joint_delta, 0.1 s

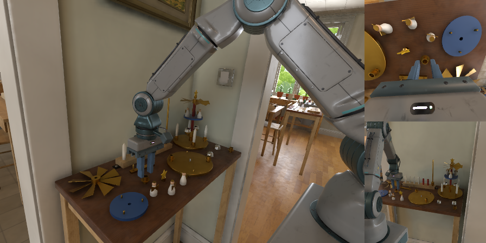R joints -23 40 2 100 -2 40 16, 545 213 45, 0 0 -100, -17 99 0, 28. Torso joints 536. Base. Camera 103 500 369, 69 -67 -27, -67 -73 9

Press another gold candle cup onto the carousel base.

R501500501500501500499500 B500500500
